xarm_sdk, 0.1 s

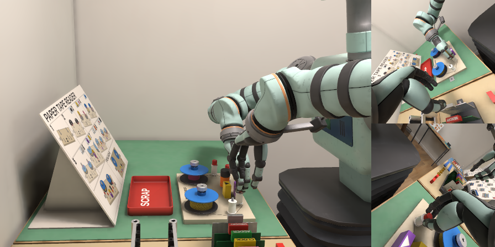R 313 -28 65, -1 1 -100, -1 100 1, 10, tips 13 27 105, 20 49 105, 5 49 105. L 352 171 172, 0 0 -100, -35 94 0, 33, tips 13 -17 104, 18 -62 105, 3 -62 105. Base. Camera 530 802 438, -9 -97 -25, -100 8 3
right.set_servo_cartesian([313.0, -28.0, 65.2, 179.5, -0.3, -179.7])
right.set_gripper_position(104)
right.move_thumb(12.6, 26.6, 104.5)
right.move_index(20.3, 49.3, 104.9)
right.move_middle(5.0, 48.8, 104.9)
left.set_servo_cartesian([352.3, 171.4, 172.2, -179.9, 0.2, -159.7])
left.set_gripper_position(349)
left.move_thumb(13.1, -16.7, 104.3)
left.move_index(18.0, -62.3, 105.3)
left.move_middle(3.2, -62.5, 105.3)
base.move(0.0, 0.0, 0.0)

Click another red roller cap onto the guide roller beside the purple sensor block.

right.set_servo_cartesian([313.0, -27.9, 65.1, 179.5, -0.3, -179.7])
right.set_gripper_position(137)
right.move_thumb(12.7, 25.4, 104.2)
right.move_index(20.1, 51.0, 104.8)
right.move_middle(5.0, 50.8, 104.9)
left.set_servo_cartesian([352.2, 171.5, 172.2, -179.9, 0.2, -159.7])
left.set_gripper_position(348)
left.move_thumb(13.2, -16.6, 104.3)
left.move_index(18.0, -62.4, 105.2)
left.move_middle(3.3, -62.6, 105.3)
base.move(0.0, -0.2, 0.0)
